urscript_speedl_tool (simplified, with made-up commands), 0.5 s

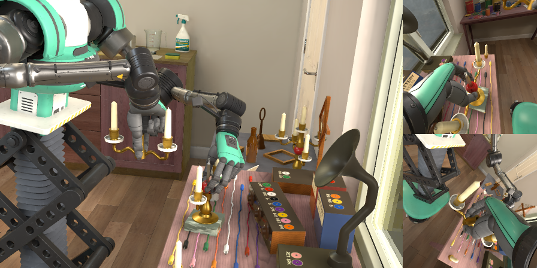R -110 388 1011, 2 100 -2, -1 2 100, 17, tips 14 30 124, 24 61 126, 6 63 126, -10 43 55, -22 42 51. L 48 520 1142, -38 91 -14, -35 0 94, 26, tips 16 -26 124, 24 -67 126, 6 -67 125, -10 -43 56, -22 -42 51. Base. Camera 703, 2 32 95, 100 -6 0

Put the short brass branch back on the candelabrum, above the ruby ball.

right: speedl(in_tool([0.000, 0.000, 0.000, 0.00, 0.00, 0.00]), a=5)
right: rq_move(250)
right: set_thumb([0.000, 0.000, 0.000])
right: set_index([0.000, 0.000, 0.000])
right: set_middle([0.000, 0.000, 0.000])
right: set_ring([0.000, 0.000, 0.000])
right: set_little([0.000, 0.000, 0.000])
left: speedl(in_tool([0.000, 0.000, 0.000, 0.00, 0.00, 0.00]), a=5)
left: rq_move(160)
left: set_thumb([-0.001, 0.033, 0.006])
left: set_index([0.002, -0.022, 0.002])
left: set_middle([0.000, -0.022, 0.004])
left: set_ring([0.000, 0.000, 0.000])
left: set_little([0.000, 0.000, 0.000])
set_base([0.000, 0.000, 0.000])
